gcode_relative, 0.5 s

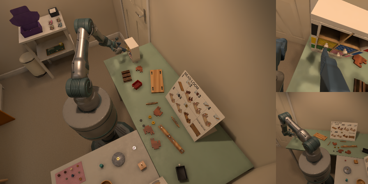R 683 267 98, 62 -31 -72, -45 -89 1, 90. Base. Camera -147 -691 1164, 39 41 -82, 61 -78 -10

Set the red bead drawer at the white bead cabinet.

G91 G1 X-53.8 Y-35.0 Z13.1 A7.4 B3.7 C-14.2 S73.0
